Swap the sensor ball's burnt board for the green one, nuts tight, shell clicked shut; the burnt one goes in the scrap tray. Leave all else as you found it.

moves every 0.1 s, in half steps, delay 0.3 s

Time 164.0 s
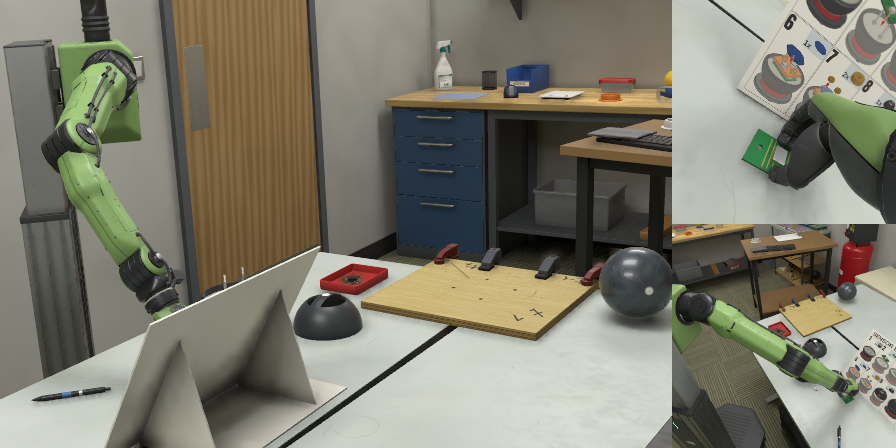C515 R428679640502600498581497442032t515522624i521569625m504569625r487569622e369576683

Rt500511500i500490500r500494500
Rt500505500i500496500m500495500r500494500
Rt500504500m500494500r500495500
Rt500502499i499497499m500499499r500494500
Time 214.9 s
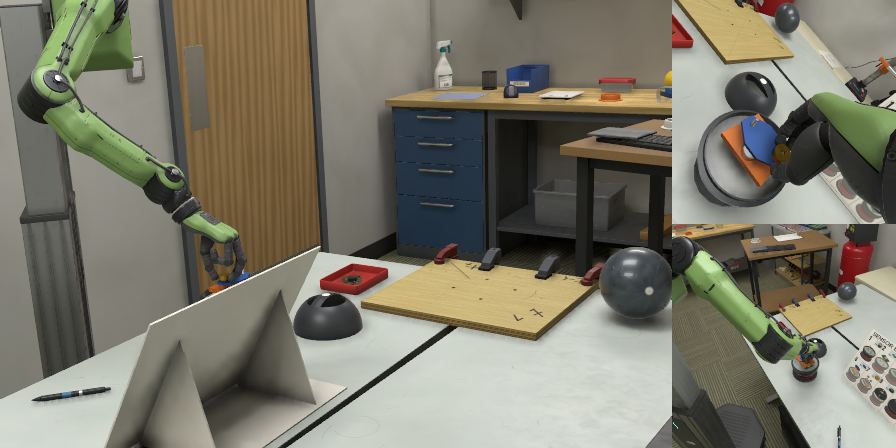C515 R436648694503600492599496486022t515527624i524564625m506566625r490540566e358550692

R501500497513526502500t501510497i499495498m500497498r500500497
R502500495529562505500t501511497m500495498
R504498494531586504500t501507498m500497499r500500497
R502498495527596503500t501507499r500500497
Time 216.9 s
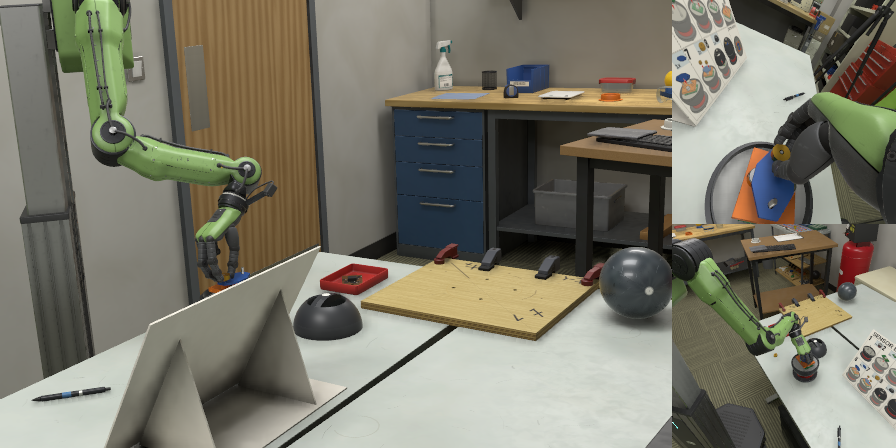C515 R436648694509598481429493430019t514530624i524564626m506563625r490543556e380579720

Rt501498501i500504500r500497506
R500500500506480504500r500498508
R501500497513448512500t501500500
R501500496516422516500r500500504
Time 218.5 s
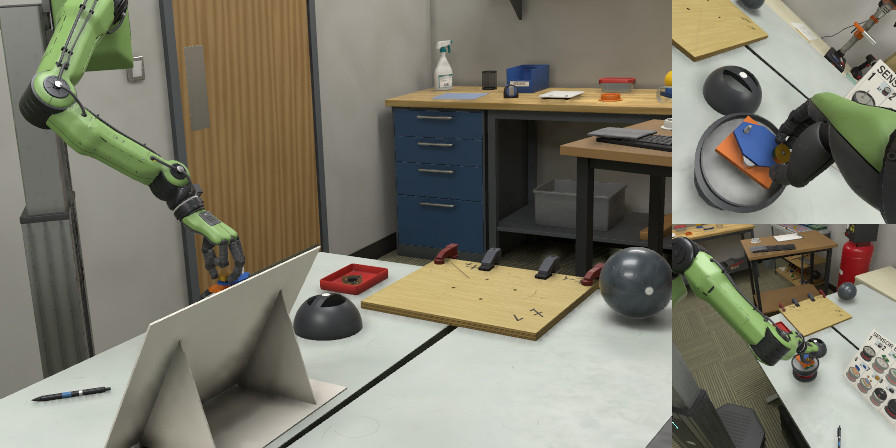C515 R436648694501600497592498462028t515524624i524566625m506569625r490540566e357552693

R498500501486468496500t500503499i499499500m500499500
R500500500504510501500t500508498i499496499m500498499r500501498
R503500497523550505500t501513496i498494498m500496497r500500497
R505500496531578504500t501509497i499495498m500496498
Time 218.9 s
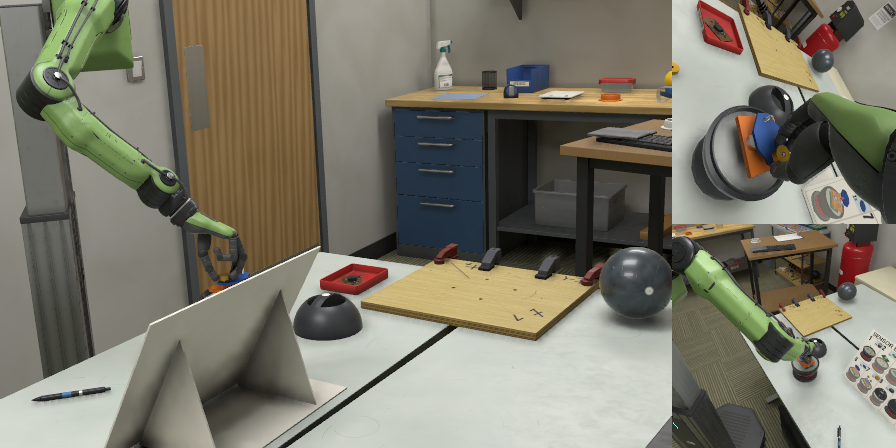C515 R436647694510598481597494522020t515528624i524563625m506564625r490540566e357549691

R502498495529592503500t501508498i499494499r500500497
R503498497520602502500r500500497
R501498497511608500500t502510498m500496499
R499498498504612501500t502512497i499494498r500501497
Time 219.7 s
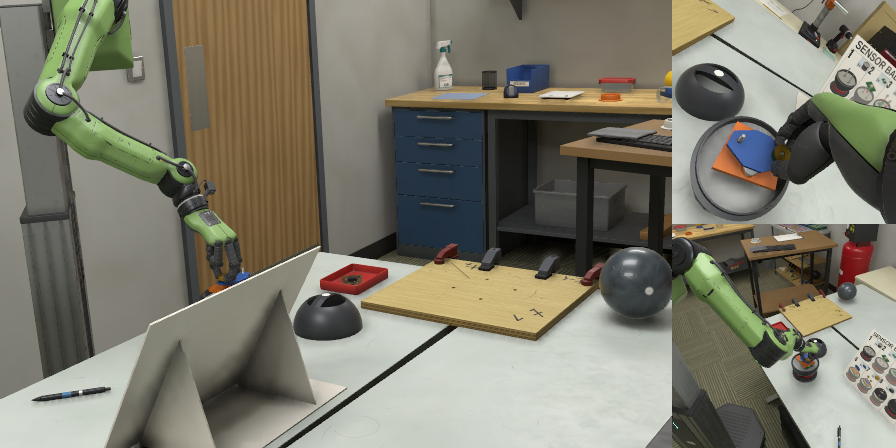C515 R436648694501600500566500424018t515529624i524562626m506563624r490540560e358559698

R496498501490604489500
R497500503486594486500
R497500503483586483500t503511497i498492497r500501499
R497498503485562486500t501505499i499496499m500498499
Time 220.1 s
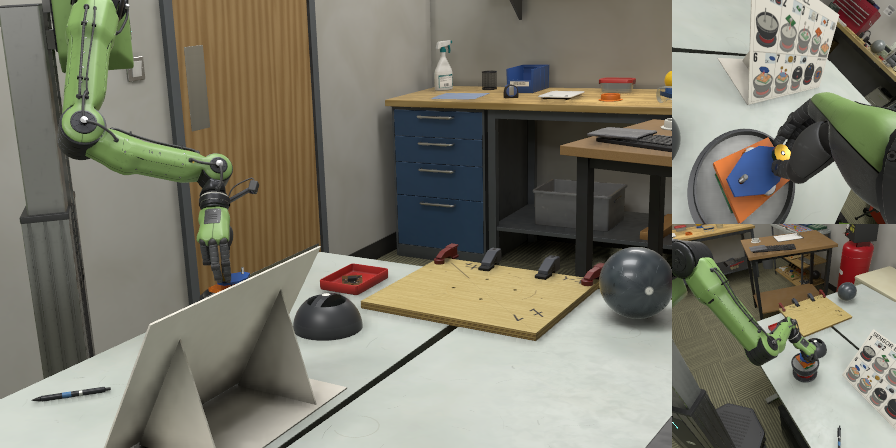C515 R436648694504600497487497401017t514530624i524562626m507563625r490542557e368574711

R499498503491532493500t500499500i500499500m500501500r500499500
R497498499503492501500t499498500i500501500m500502500r500499501
R499498496512450511500t500497500i500502500m500503500
R500498494517422517500t500496500i500503499m500503500
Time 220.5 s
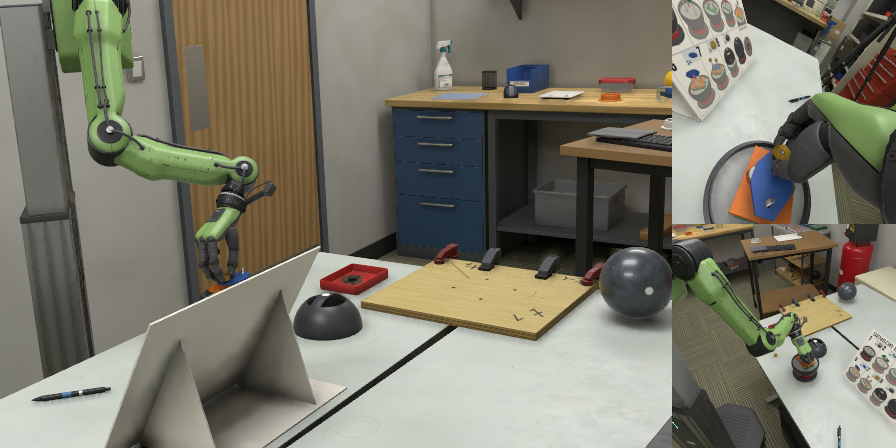C515 R436648694509598483432493427018t515530624i524563626m507563625r490543556e379579720

R502500495515408518500t500496500i500506499m500505500r500499503
R503500497512398515500m500503500r500499505
R502500499508392510500i499503500r500498506
R500500500505386507500r500499506
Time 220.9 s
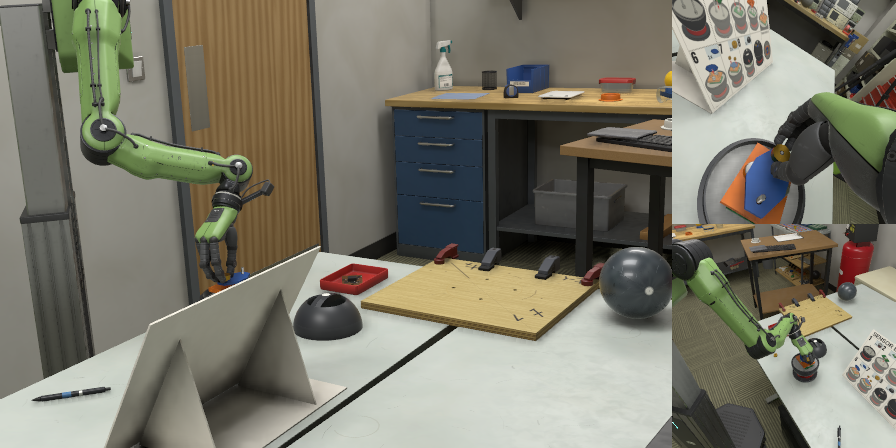C515 R436647694506599491456494411024t514527624i525566626m507566625r490542556e374577716

R498500501501384504500t501499500
R501500502501384502500r500500503
R501500502499386498500t501500500
R501502502495390498500t500504500i500495500m500496500
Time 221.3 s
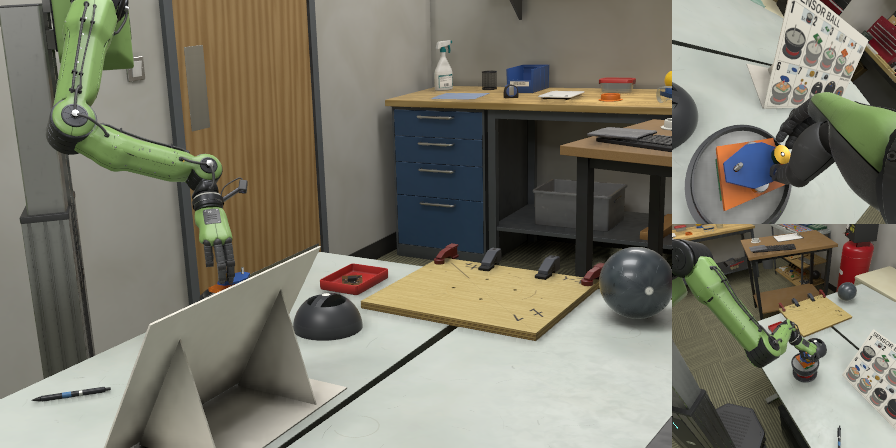C515 R436647694500600499542499409030t514524624i524570625m507569625r490540564e359563701

R499500503487396498500
R497500503475404496500t500504500i500495500m500496500
R498500505468414494500t500504500i500495500m500496500
R497500503473438495500t500499500i500499500m500501500
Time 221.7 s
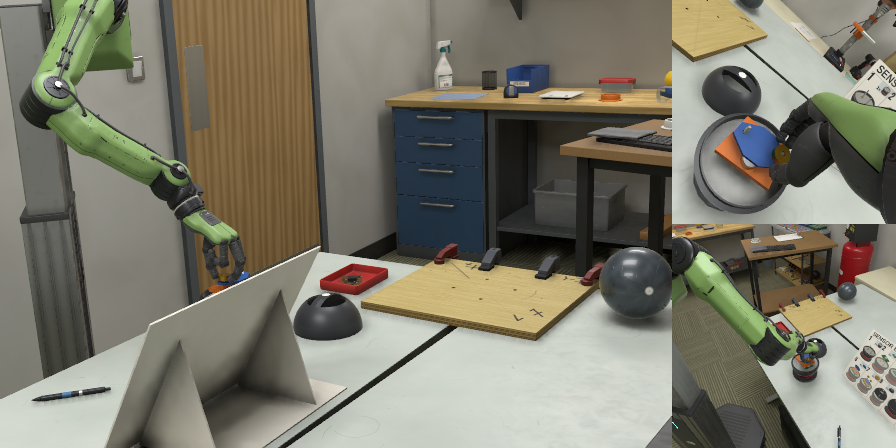C515 R436648694501600497592498461029t515525624i524569625m507569625r490540566e357552693

R498500501486470496500t500504499i500499499m500499499r500501499
R500500500504510501500t500510497i499497498m499496498r500500497
R503500497523550505500t501515496i499493498m499493498
R505498496531578504500t501508498i499496499m500495499r500500497
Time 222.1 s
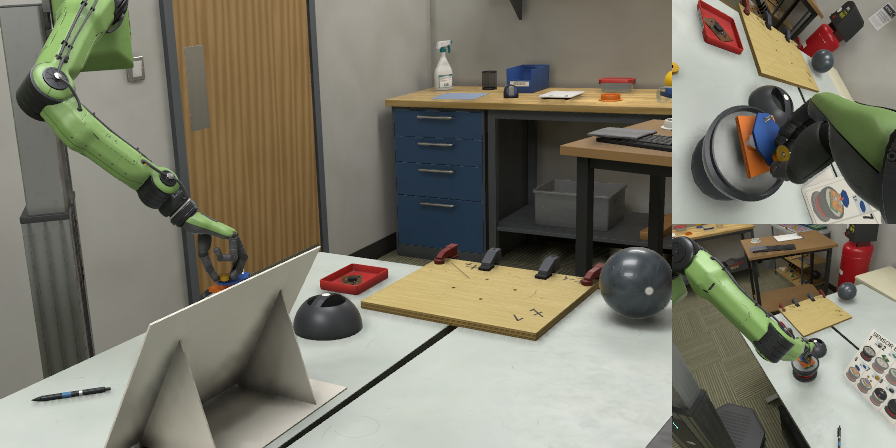C515 R436648694511597480597495525022t515528624i524564625m507565625r490540566e357549691

R503498497529592503500r500500497
R503498497520600502500t502509498
R501498497511608500500t502510498i499495499m500496499r500501497
R500498500504614501500t502512497m500496499r500501497
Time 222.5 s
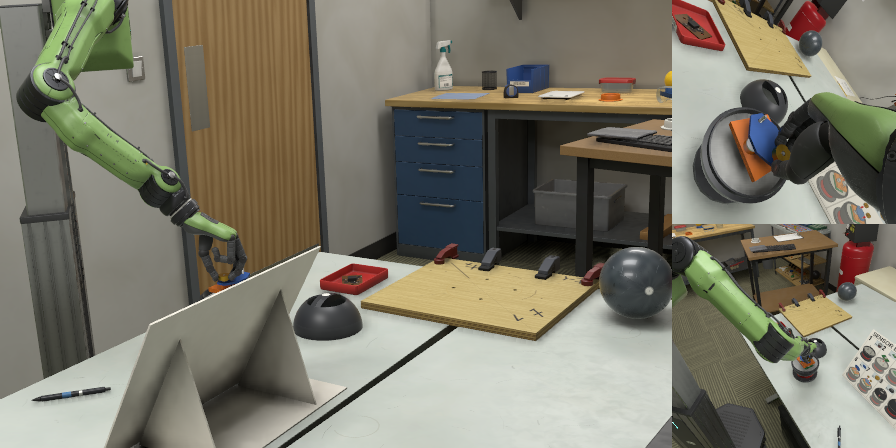C515 R436648694503600493599496484018t515530624i523563625m506563624r490540562e357551692

R500498500500616500500i499494499m500495499
R500498500499616498500t501512496r500501497
R500500500496616495500m500495498
R498498501493610492500
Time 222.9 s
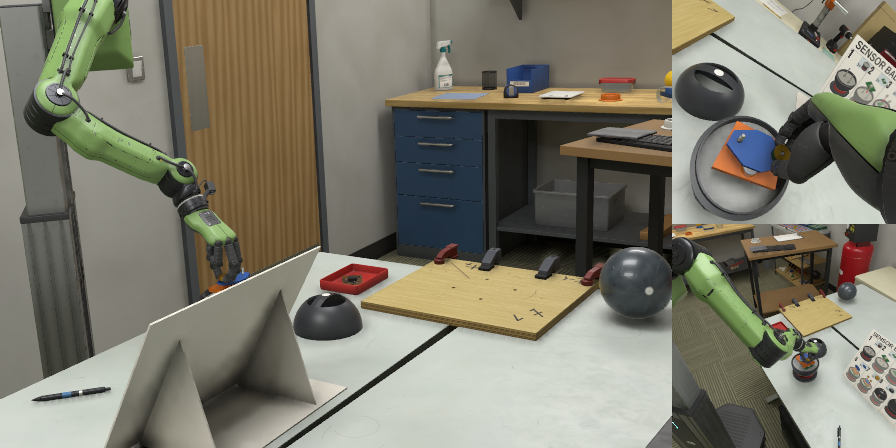C515 R436648694501600500566500424018t515530624i523563625m506563625r490541559e358560698

R497498503490604489500r500501499
R497500503486596486500
R498500505483586483500t502511497
R498498505485562486500t501505499i500497499m500498499
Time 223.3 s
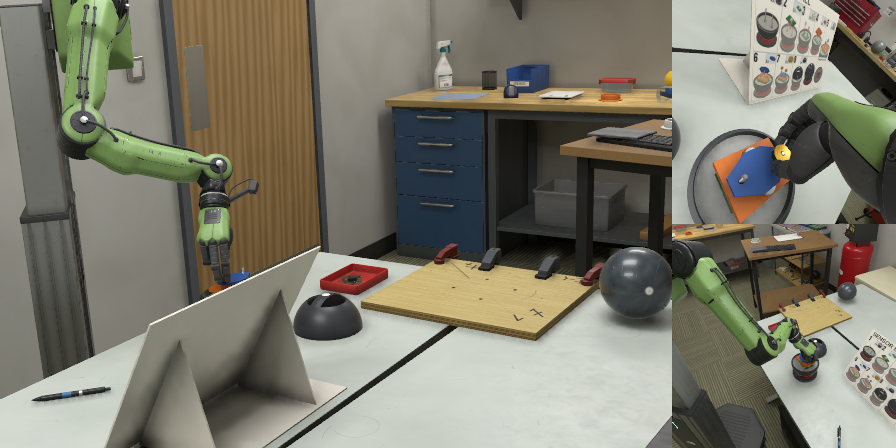C515 R436648694504600497488497401017t515530624i523563625m507563625r490542556e368574711

R499498503491532493500t500499500i500499500m500499500r500499500
R497498499503490501500t500498500i500501500m500501500
R499498496512450511500t500497500i499503500m500503500
R501498496516422516500t500496500i499504500m500504500
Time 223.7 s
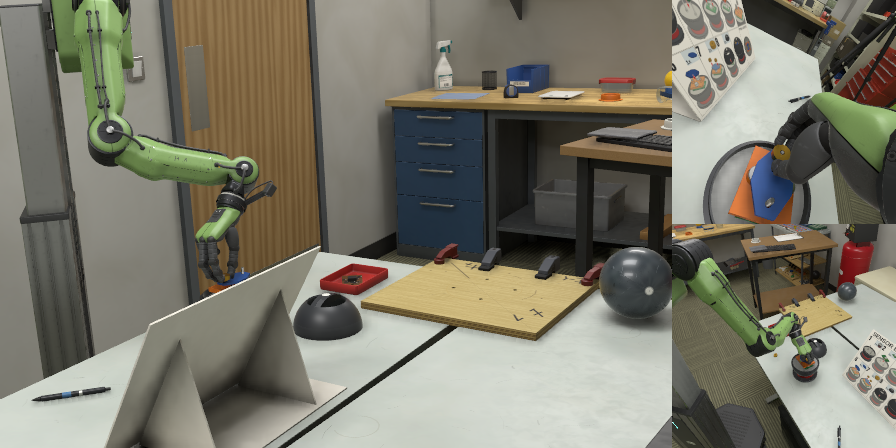C515 R436648694509598482432493427018t515530624i524563626m507563625r490543556e380579720

R502498495515408518500m500504500
R501500497512398515500i500503499r500499504
R502500499508392512500t500499500m500502500r500499505
R500500500505386507500t500499501i501502500r500500507
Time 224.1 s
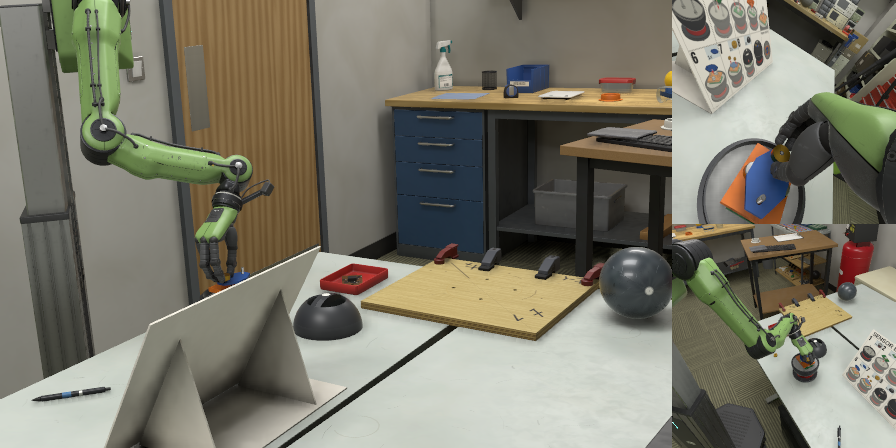C515 R436647694507599491456495411024t515527624i523566626m507566625r490542556e374577716

R500500500503384503500r500499506
R501502502501384502500r500499505
R501502502499386498500t500502500i500499500
R501500502495390498500t500506500i500494500m500496501
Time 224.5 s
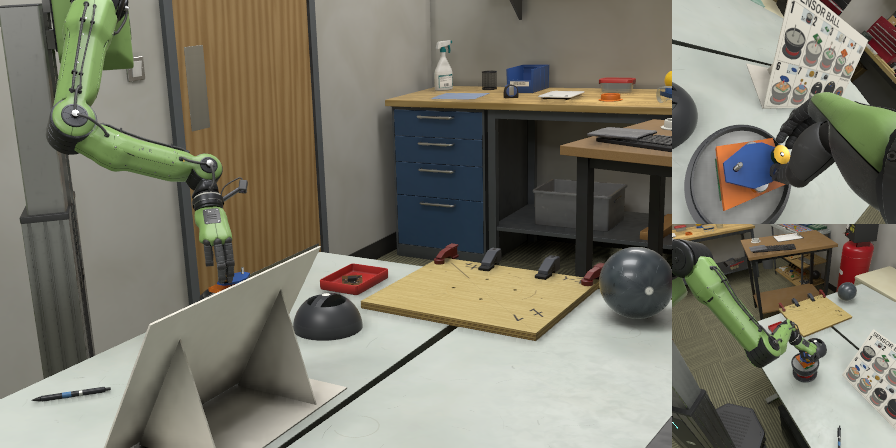C515 R436647694500600499533499405030t515525624i523569625m507569625r490541561e362567704

R499500503487396498500
R498500505475404496500t500505500i500494500m500495500
R498500505468414494500t500501500i500499500m500499500
R497500503473438495500t501505498i499498499m500498499
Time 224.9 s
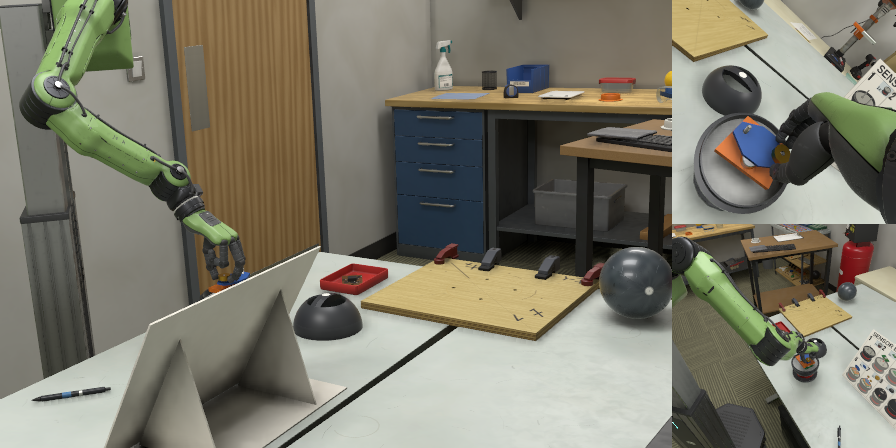C515 R436648694501600497592498461027t515526625i524568626m507569625r490540566e357552693

R498500501484470497500t501511497i499496499m499496498r500500497
R500500500496490499500t501515495i499494498m499494497
hold
R502500499500500500500t500514496i499495498m500494498r500500497
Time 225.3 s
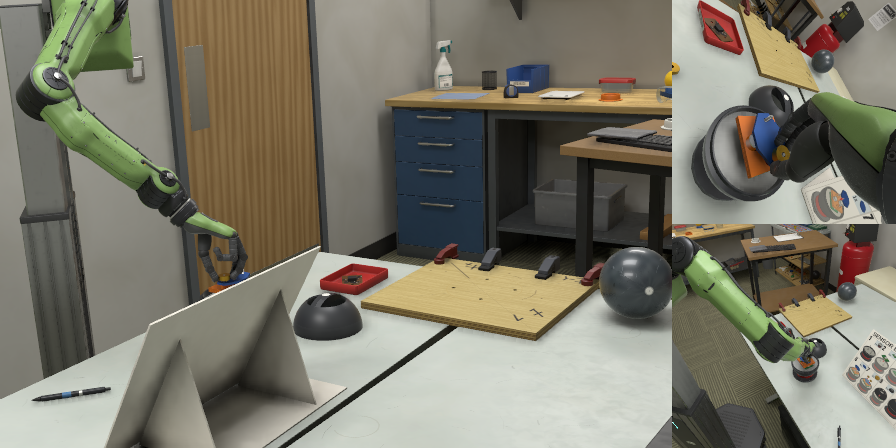C515 R436648694511597480597495525019t516530624i523563625m507565625r490540566e357549691

hold
Rr500500497
R503498497510520503500
R504498494525552504500r500501497
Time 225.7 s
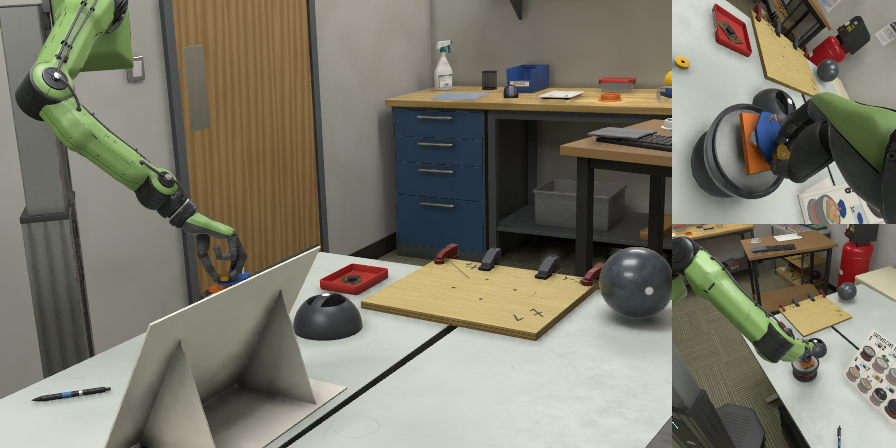C515 R436648694511597479596494527017t516531624i523562625m506564625r490540562e357549691

R506498494531578504500t499511497i500496499m500495498
R504498494529594505500t499512496i500495499r500501498
R504500494520604502500t499514496m500495498r500501498
R502500495511610500500t500514496r500501499
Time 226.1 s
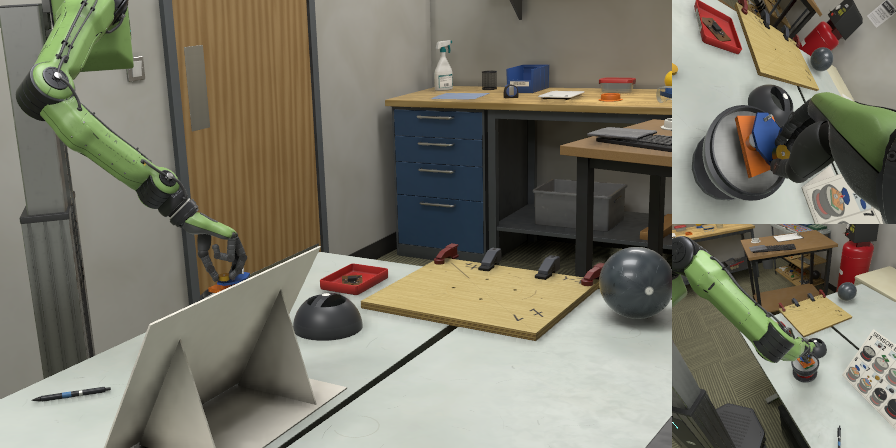C515 R436648694507599486599495510017t516531624i523562625m506564625r490540559e357549691

R501498497504614501500r500501499
R501500497500616500500
R499498498497616499500
R497498499496614495500
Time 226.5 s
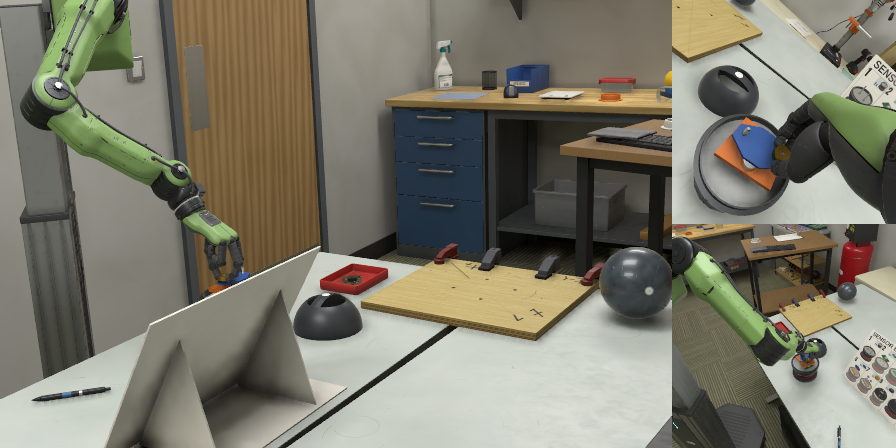C515 R436648694501600500580499440017t515530624i524561625m506564624r490542556e357556695

R497500499495610491500
R496498501490604489500
R497498503486596486500
R497500503483586483500t502513496m500495499r500501500
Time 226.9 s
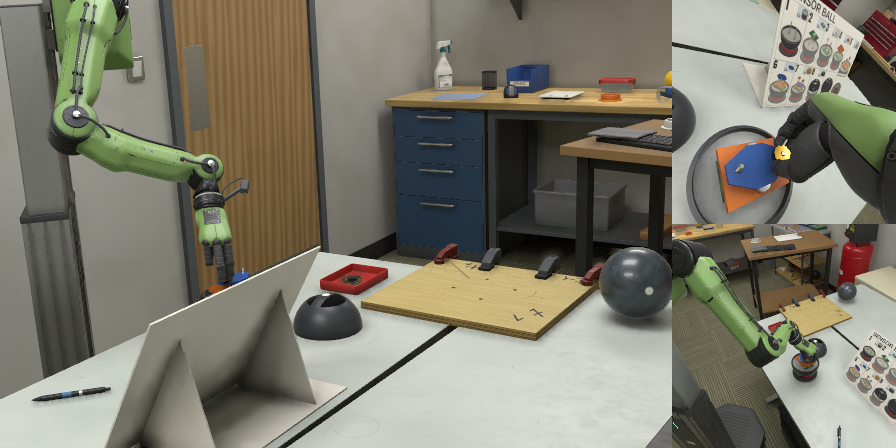C515 R436648694503600499508498400017t515530624i524561625m506564624r490542556e365571708

R497498503485562486500t501506498i499498499m500497499
R496498501492532494500t500499500i500499500m500499500r500499500
R497498499503490503500t500498500i500501500m500501500r500499500
R499498496512450511500t500497500i500503500m500503500
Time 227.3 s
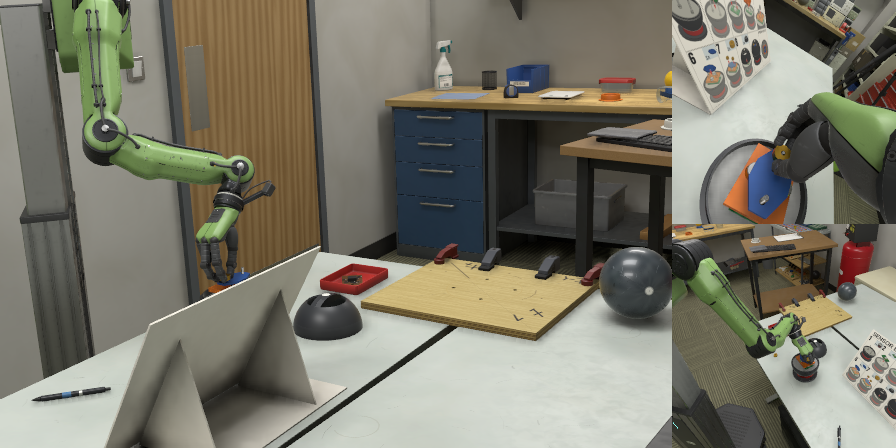C515 R436648694508599486440494420017t514531624i524562625m506565625r490543556e378578718

R499498496516422516500t500496500i500504500m500504500
R501500496514408516500t500495500i500505500m500504500r500499503
R503500497512398515500t500496500i500504500m500502500r500499505
R504500499508392512500t500498500r500499507
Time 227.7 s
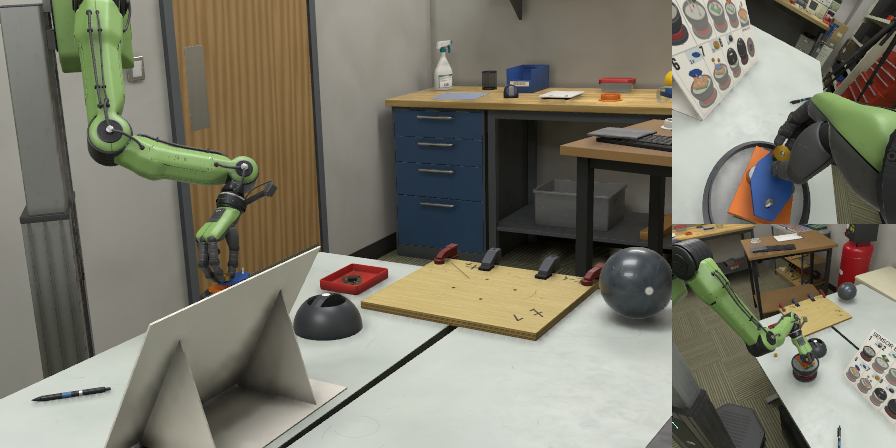C515 R436647694508599486442493419021t515528624i524563625m506566625r490542556e377578718

R503500501505388507500i500502500r500499506
R501500502503384503500r500499505
R499500503502384499500
R499500503499384498500t501501500
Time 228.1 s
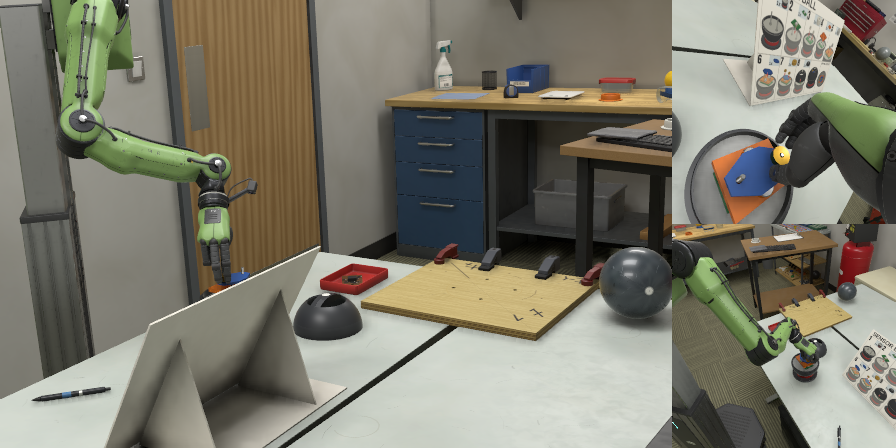C515 R436647693501600498512498401031t514523624i524569625m506569625r490541561e365571708

R501500502493390498500t501505500i500496500m500496500
R501500504484396497500
R499500504475404496500t500504500i500496500m500496500
R496500506469414496500t500504500i500496500m500496500
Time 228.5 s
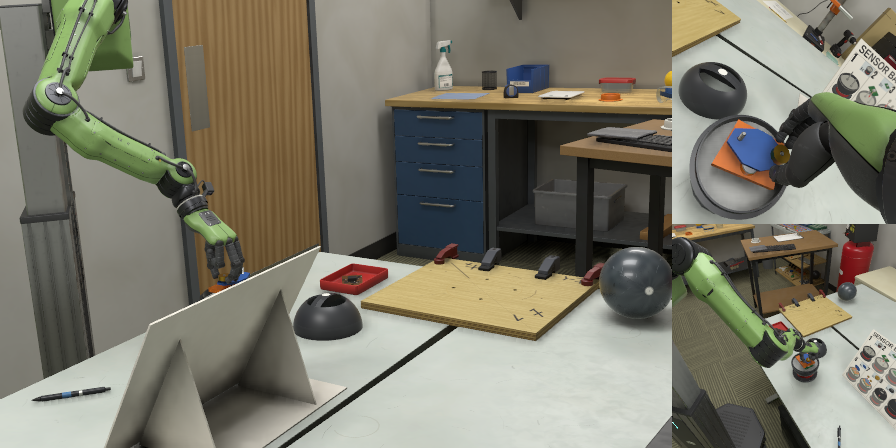C515 R436648694500600499583499444031t515523624i524570625m506569625r490540566e357555695

R495500504475438494500t500499500i500496500m500496500
R498500501486470496500t500501500i499500500m499500500
R501500497504510501500t500507498i499499499m500498499r500501499
R503500497523550505500t500513497i499497499m500496498r500500497
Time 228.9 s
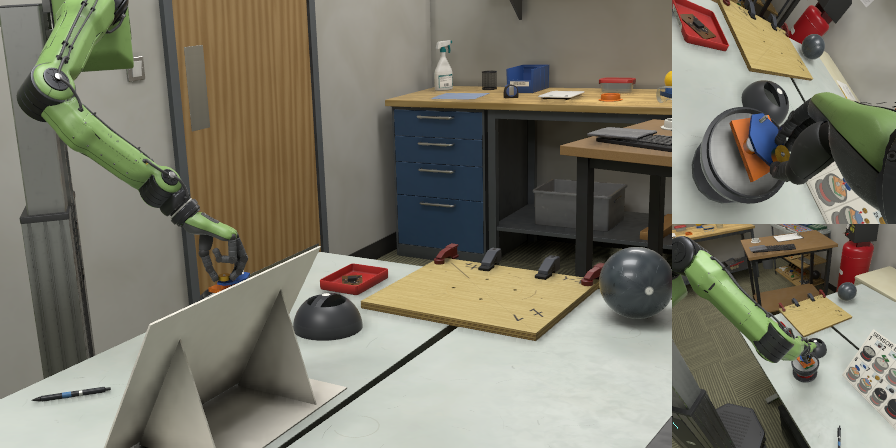C515 R436648694507598484599495512022t515528624i524565625m506565625r490540566e357549691

R505498496532578506500t501513497i499495499m500495498
R503498497529592503500t501508498i500496499r500500497
R503498497520602502500t502509498r500500497
R503498497511608500500t502510497i499495498
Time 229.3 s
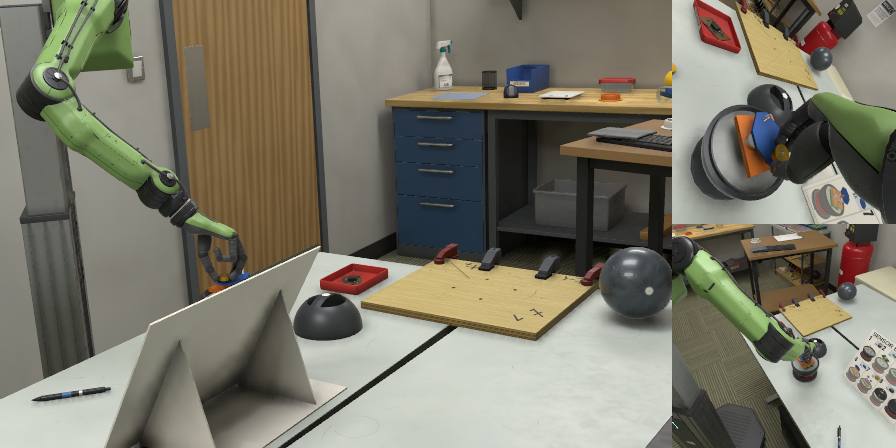C515 R436648694507599485599495509019t515530624i523563625m506564625r490540565e358549691

R502498499504614501500t502512497i499495499m500495499r500501497
R502498499500616500500t502513496r500501497
R500498500499616498500t502514496i499494499m500495499
R500498500496614495500m500494498r500501498
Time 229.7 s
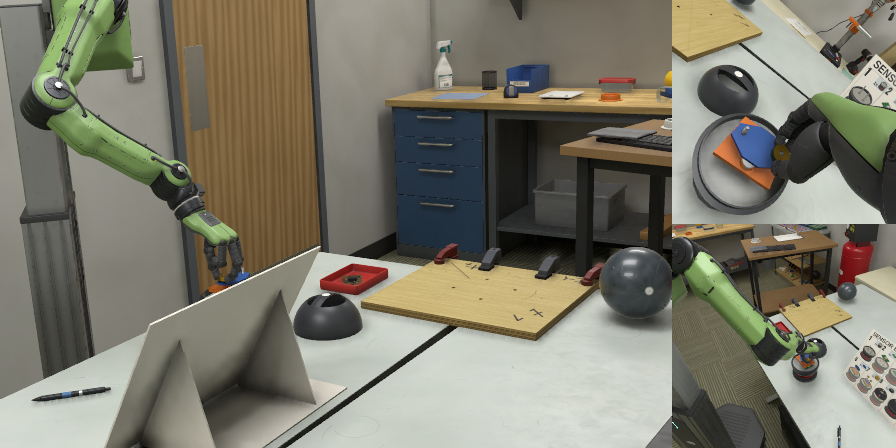C515 R436648694500600500580499440018t515529624i524562625m506563624r490540561e357556695

R500498500495610491500t502514496r500501498
R499498503491604486500
R499498503486596486500
R499500504484588484500t503513496r500501499
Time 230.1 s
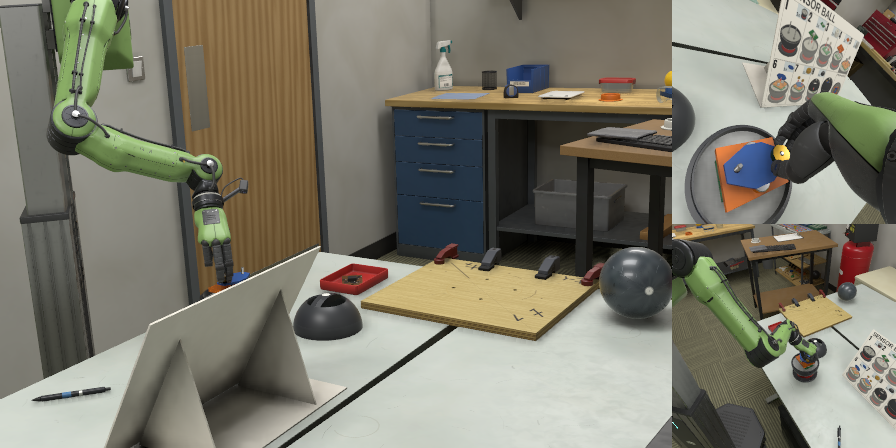C515 R436648694502600498508498400017t515530624i524562625m506562625r490541558e365571708

R499500504485562488500t502506499i499497499m500497499r500501500
R501498502491532493500t500499500i500500499m500499500r500500501
R499498498503492501500t500498500i500501500m500501500r500499501
R501500496512450511500t500497500i500502500m500502500
